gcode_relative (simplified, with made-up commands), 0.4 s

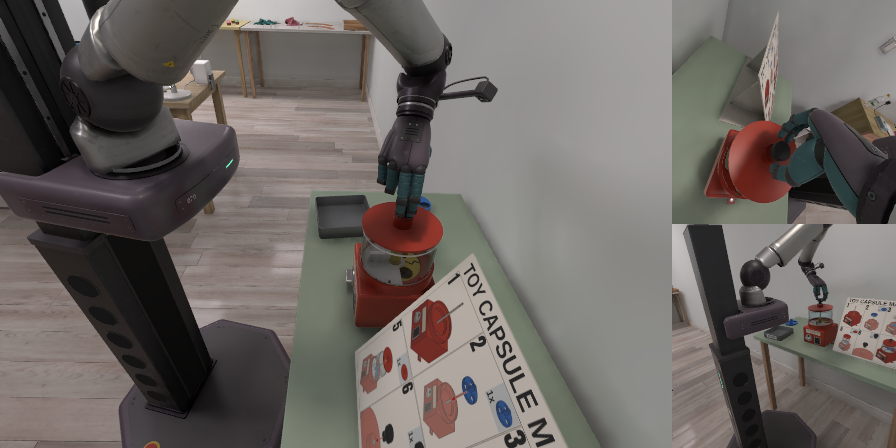R 482 96 982, 1 0 -100, -7 -100 0, 41, tips 15 19 124, 24 74 125, 7 75 125, -10 40 66, -21 40 59. Base. Camera 454 -388 1293, -15 77 -61, 98 22 3

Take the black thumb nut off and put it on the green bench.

G91 G1 X-0.8 Y0.0 Z-0.2 A0.1 B0.1 C-47.5 S41.3
